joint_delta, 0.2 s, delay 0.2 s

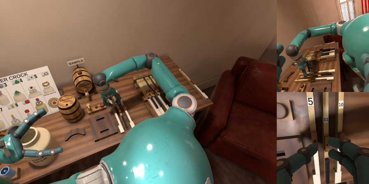R joints 117 45 -78 103 -81 99 9, 449 -64 88, -5 -20 -98, -26 -94 20, 17, tips 0 -18 146, 12 17 147, -12 17 146. L joints 53 53 52 118 -33 96 -119, 279 273 393, -8 -99 -7, -93 10 -35, 126, tips 0 75 145, 12 -74 147, -12 -74 147. Torso joints 386. Base. Camera -116 203 893, 51 -42 -75, -64 -77 0

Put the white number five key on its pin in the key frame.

R484477487485478484503500t500500500i500500500m500500500 B500500500
